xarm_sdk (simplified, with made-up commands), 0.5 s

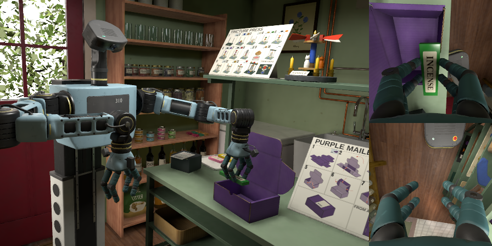R 374 -153 131, 0 0 -100, 0 100 0, 45, tips 18 -31 132, 19 31 131, -19 31 131, -19 -31 131. L 551 240 129, -3 0 -100, -33 -94 1, 30, tips 19 22 130, 19 -24 131, -19 -23 131, -19 23 131. Base. Camera 1052 -709 518, -61 77 -18, 78 63 4
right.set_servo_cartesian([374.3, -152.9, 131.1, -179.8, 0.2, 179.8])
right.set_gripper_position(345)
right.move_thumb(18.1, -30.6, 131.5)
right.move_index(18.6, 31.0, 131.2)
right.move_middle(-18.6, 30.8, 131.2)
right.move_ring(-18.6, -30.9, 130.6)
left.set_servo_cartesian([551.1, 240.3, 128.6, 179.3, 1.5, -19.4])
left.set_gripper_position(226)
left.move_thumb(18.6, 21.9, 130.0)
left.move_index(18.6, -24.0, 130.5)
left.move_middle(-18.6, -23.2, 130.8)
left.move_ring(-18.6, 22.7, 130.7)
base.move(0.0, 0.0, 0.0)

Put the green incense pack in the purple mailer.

right.set_servo_cartesian([373.9, -152.5, 131.2, -179.9, 0.1, 179.8])
right.set_gripper_position(342)
right.move_thumb(18.1, -30.5, 131.6)
right.move_index(18.6, 31.0, 131.3)
right.move_middle(-18.6, 30.5, 131.1)
right.move_ring(-18.6, -30.3, 130.5)
left.set_servo_cartesian([584.7, 261.9, 108.3, 180.0, 0.5, -20.1])
left.set_gripper_position(113)
left.move_thumb(18.6, 9.8, 126.2)
left.move_index(18.6, -4.4, 123.9)
left.move_middle(-18.6, -2.3, 123.4)
left.move_ring(-18.6, 2.6, 123.5)
